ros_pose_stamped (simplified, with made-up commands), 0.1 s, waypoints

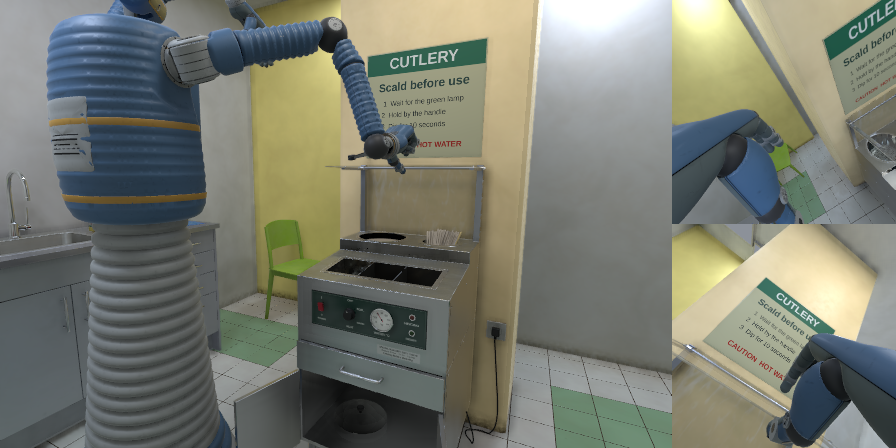R 652 -744 1180, 84 -6 -54, 54 0 84, 36, tips 27 26 199, 29 107 200, 10 70 120, -19 65 106. L 598 -46 1646, 0 0 -100, -100 0 0, 154, tips 26 17 196, 37 -167 198, 7 -168 200, -22 -169 194. Camera -803 -1236 1147, 87 48 -15, 48 -88 0
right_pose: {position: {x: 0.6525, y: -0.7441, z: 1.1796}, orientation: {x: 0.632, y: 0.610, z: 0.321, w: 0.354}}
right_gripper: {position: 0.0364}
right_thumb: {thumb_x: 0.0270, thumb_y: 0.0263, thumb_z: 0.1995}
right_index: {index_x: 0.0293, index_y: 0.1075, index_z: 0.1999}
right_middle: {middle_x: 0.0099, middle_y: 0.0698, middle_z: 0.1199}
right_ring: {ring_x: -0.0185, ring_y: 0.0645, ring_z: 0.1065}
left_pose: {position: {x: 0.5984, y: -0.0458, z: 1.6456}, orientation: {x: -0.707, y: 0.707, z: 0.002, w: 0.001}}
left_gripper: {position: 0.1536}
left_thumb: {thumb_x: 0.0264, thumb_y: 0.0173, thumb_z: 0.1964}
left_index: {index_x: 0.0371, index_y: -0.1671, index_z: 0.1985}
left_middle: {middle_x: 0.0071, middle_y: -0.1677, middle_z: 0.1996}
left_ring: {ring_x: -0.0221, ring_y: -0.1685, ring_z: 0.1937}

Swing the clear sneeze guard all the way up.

right_pose: {position: {x: 0.6789, y: -0.7413, z: 1.2829}, orientation: {x: 0.639, y: 0.623, z: 0.303, w: 0.336}}
right_gripper: {position: 0.0086}
right_thumb: {thumb_x: 0.0261, thumb_y: 0.0549, thumb_z: 0.1955}
right_index: {index_x: 0.0291, index_y: 0.1077, index_z: 0.1999}
right_middle: {middle_x: 0.0107, middle_y: 0.0696, middle_z: 0.1198}
right_ring: {ring_x: -0.0185, ring_y: 0.0648, ring_z: 0.1061}
left_pose: {position: {x: 0.5986, y: -0.0428, z: 1.6456}, orientation: {x: -0.707, y: 0.707, z: 0.001, w: 0.000}}
